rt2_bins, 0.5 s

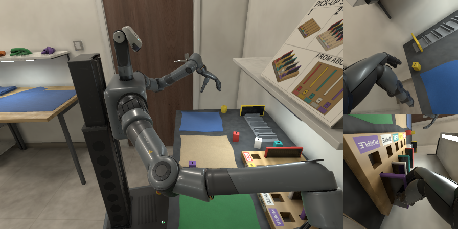R 613 -582 876, 72 -9 -69, 14 99 2, 6, tips 17 36 123, 24 58 125, 6 58 125, -14 43 56. L 549 258 952, 0 0 -100, -100 0 0, 96, tips 17 13 122, 29 -106 123, 6 -107 125, -18 -107 121. Base. Camera 140 -881 1379, 11 89 -45, 99 -15 -5

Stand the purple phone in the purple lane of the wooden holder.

0 129 128 120 128 128 128 255 128 128 128 128 128 128 128 128 128 128 128 128 128 128 128 128 128 128 0 128 128 128 128 128 128 128 128 128 128 128 128 128 128 128
